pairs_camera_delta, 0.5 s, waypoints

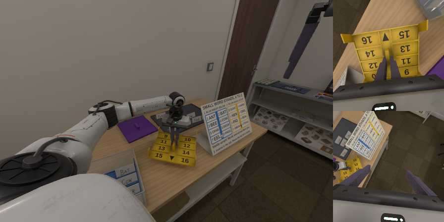R 348 -71 257, 27 64 72, 75 33 -57, 128. L 45 174 684, 0 87 49, -97 -12 20, 12. Base. Camera 586, 0 -87 -50

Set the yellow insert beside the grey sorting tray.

R: position x=+0 y=+0 z=+0 | L: position x=-1 y=+37 z=+22 rotation rx=+0.1 ry=+0.0 rz=+0.1 grip=-12 | base forward=+0 left=+0 turn_left=+0.0
